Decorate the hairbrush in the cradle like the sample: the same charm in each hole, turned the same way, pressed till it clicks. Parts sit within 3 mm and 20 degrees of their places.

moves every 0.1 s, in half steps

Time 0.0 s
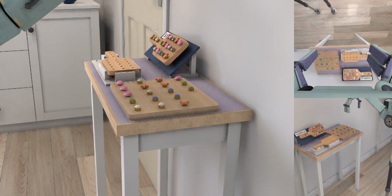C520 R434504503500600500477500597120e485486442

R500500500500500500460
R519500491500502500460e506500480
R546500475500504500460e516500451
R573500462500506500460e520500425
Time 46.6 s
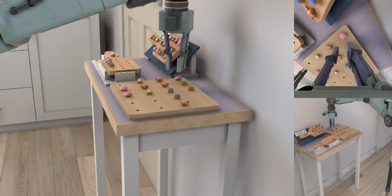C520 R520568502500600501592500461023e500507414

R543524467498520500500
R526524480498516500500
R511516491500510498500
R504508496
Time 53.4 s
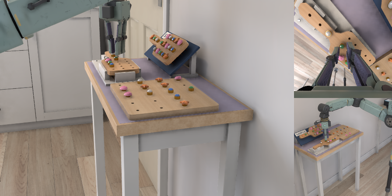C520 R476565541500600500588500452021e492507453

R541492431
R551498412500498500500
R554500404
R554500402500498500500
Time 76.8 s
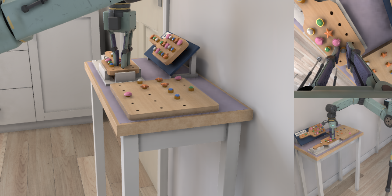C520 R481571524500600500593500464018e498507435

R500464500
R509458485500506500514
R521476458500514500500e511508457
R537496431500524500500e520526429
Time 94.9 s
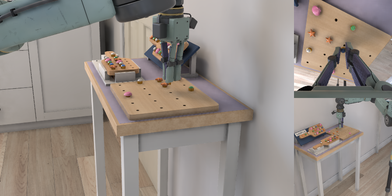C520 R515568483501600500563500422013e498510393

R468454556
R454474579
R447492592
R445500594
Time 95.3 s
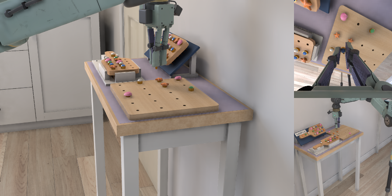C520 R507563497500600500563499422013e499506407

R447500592
R445500594
R444500596
R447500590
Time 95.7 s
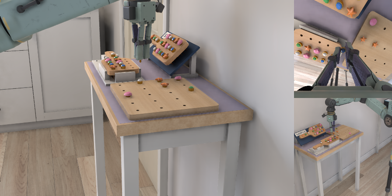C520 R494563519500600499563499422013e499505426

R454500579
R463500565502498500500
R474500546
R482500529
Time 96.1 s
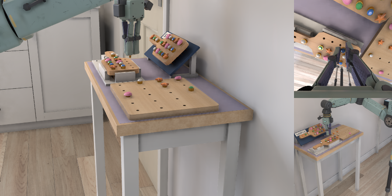C520 R487563531500600500563500423013e496505440

R491500513
hold
hold
R500500500
R500502500
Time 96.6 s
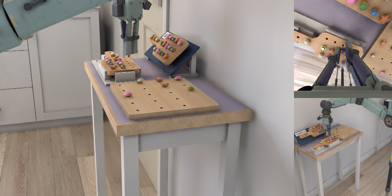C520 R486563532500600500563500423013e495505442

R500514500
R500526500
R500528500
R500520500
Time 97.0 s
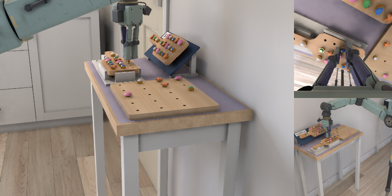C520 R486567532500600500563500423013e496507442

R500516500
R500518500
R500520500
R500520500
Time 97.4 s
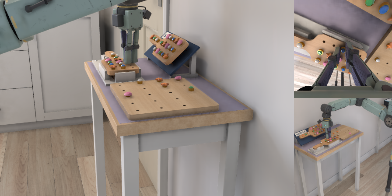C520 R486571532500600501563500423013e497509442

R500518500
R500516500
R500510500
R500504498
hold
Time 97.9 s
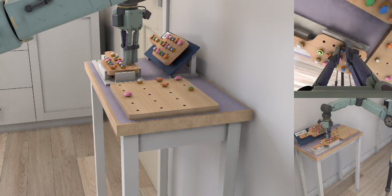C520 R486571532500600501563500423012e496508442

hold
R500504500498500500510
R500504500498500500505
hold
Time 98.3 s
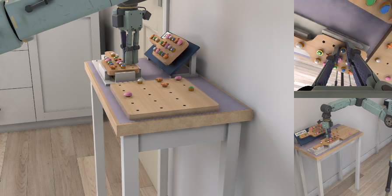C520 R486571532501600500563500423018e496509443

hold
R500486500
R500464500
R509458487500496500514
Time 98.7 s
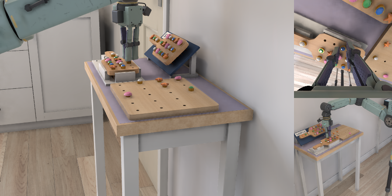C520 R486567532500600500564500423018e496507442

R525474462500490500500
R543492439500484500500
R554502424500478502500
R556506418500476502500
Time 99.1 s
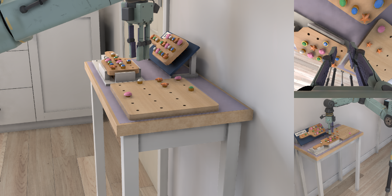C520 R495565519500600500573500432032e498506431

R559508414500474500500
R557510416500474500500e510520419
R557516416498476500500
R552522424498476500500
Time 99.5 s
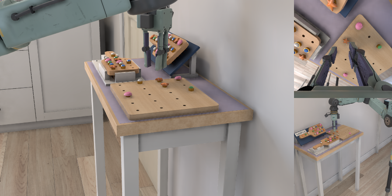C520 R506567504500600500583500444032e501510413

R543524437498476500500
R532524454500478500500
R520524473500482500500
R509516489
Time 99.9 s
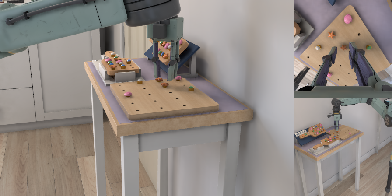C520 R513572494500600501590500457032e501514404

R502508496498496500500
hold
hold
R498512500
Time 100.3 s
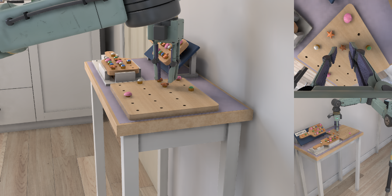C520 R513573493500600500591500459032e501514404

R498522500
R498524498
R500516500
R500510500
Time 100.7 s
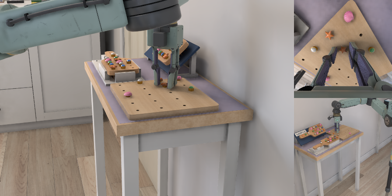C520 R513577493500600500591500459032e501516403

hold
hold
R500500500500500500468
hold
hold
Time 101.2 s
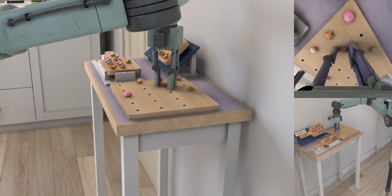C520 R513577493500600500591500459027e501516404

hold
hold
hold
hold
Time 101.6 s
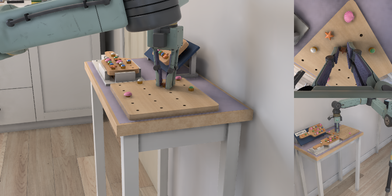C520 R513577493500600500591500459021e501516404

hold
hold
hold
R500478500
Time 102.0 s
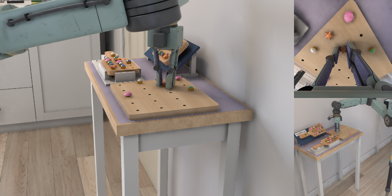C520 R513577493500600500591500459020e501516404

R498456502
R493440508
R486440519
R471450540
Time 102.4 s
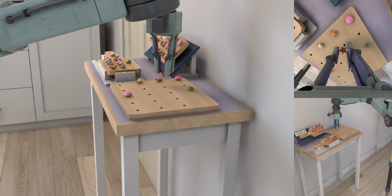C520 R512568494500600500591500459020e500511405

R453466561500502500500
R446486572
R442496576
R442500576
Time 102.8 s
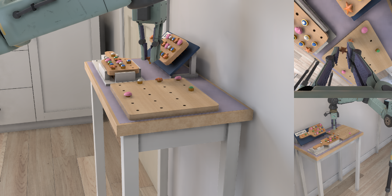C520 R501562509500600499591500458020e500507419

R442500576502502500500
R451500568
R462500553
R471500538
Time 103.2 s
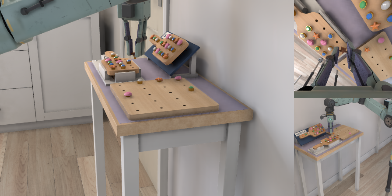C520 R491562523500600500590500457020e498507433

R482500525500502500500
R491500511
hold
hold
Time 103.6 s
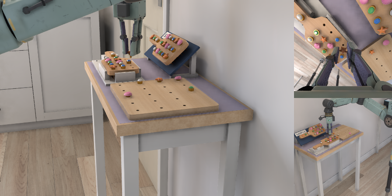C520 R488562526500600500590500456020e497507436

hold
R500518500
R500536498
R500536498
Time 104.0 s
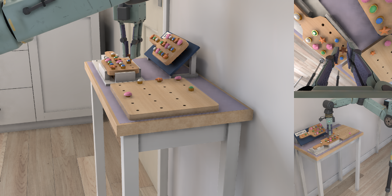C520 R488566526500600500590500456020e498508436

R498524500
R500516500
R500516500
R500520500
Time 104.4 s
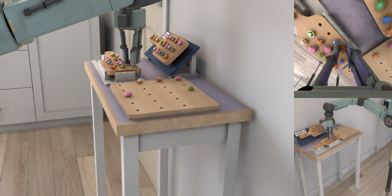C520 R488570526500600500590500456020e499510436

R500520500
R500518500
hold
R500512500
R500504500
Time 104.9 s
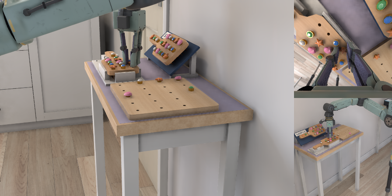C520 R488571526500600500590500457020e499510436

hold
hold
R500504500500500500510
R500504500500500500506
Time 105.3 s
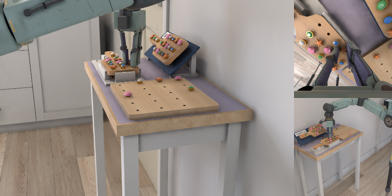C520 R488571526500600500590500457021e499510436

hold
hold
R498496500
R498478500
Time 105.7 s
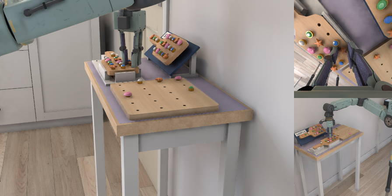C520 R488571526500600500590500457026e499510436

R500458494500500500504
R503462466500504500500
R503482434500508500500
R501498408500510500500e511498409
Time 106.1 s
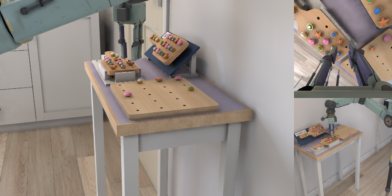C520 R488565519500600500589500454030e499507429

R500502392500510500500
R501504388500512502500
R501508388498512502500
R501514388498512500500
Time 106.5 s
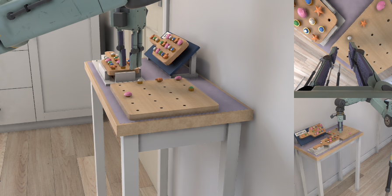C520 R488565499500600501585500448030e499506406

R500518392498512500500
R501522406498512502500
R502526424498512502500
R502526454500510502500
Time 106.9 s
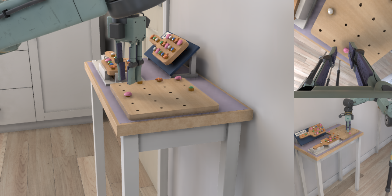C520 R488569478500600500581500441030e495508386

R500522476
R501514490498502500500
hold
hold
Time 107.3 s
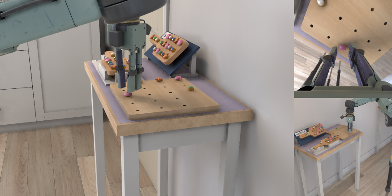C520 R489573473500600500578500438030e494509383

hold
R498512500
R498522498
R500524498
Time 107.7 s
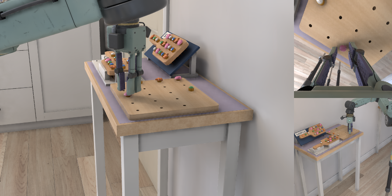C520 R488575473500600500579500438030e494510383

R500516500
R500510500
hold
hold
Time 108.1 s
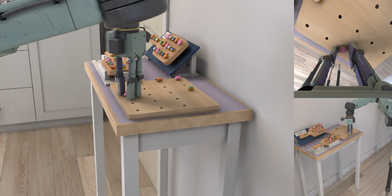C520 R488578473500600500579500438030e495511383

R500498500500502500470
hold
hold
hold
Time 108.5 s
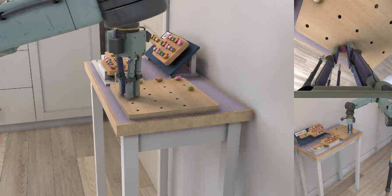C520 R488577473500600500578500437021e494511383

hold
hold
hold
hold
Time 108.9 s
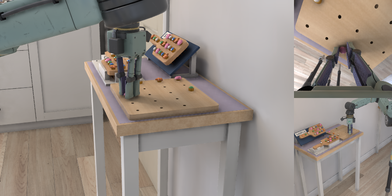C520 R488577473500600500578500437019e494511383

hold
hold
R500480500
R500456502500498500500
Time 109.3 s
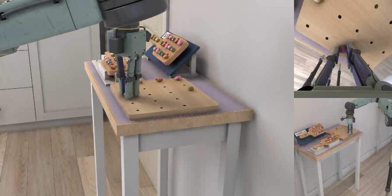C520 R488577473500600500578500437018e494510383

R501438512500494500500
R502436526500490500500
R502448558500486500500
R501468586500484500500
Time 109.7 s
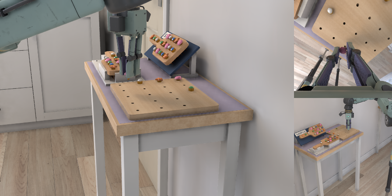C520 R489564479500600500582500443018e495505389

R502486602500484500500e528500606
R504496607500484500500
R506500609502484500500
R504502605502484498500
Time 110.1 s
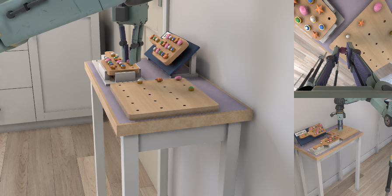C520 R489562501499600499588500453018e499505412

R503502591502484498500
R502502576502484498500
R504500554502486500500
R503500534502490500500
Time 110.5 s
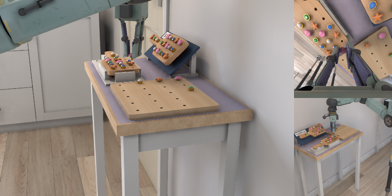C520 R490562516500600500592500462018e499507428

R503500516
R500502506
hold
hold
